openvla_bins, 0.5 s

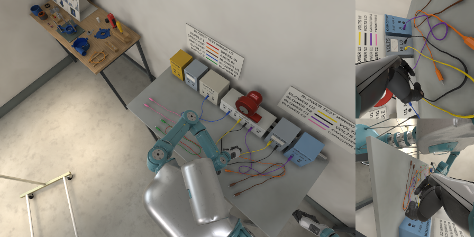R 630 471 1060, 29 -25 92, -94 -26 22, 13, tips 17 27 106, 18 66 108, 7 44 74. L 323 181 1292, 1 -26 97, -99 14 5, 13, tips 17 -28 106, 17 -67 108, 6 -44 74. Base. Camera 1358, -11 -41 -91

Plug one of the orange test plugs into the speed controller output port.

128 128 128 128 128 128 35 128 128 128 128 128 128 128 128 128 125 132 132 118 88 39 35 128 128 128 128 128 128 128 128 128 128 128 128
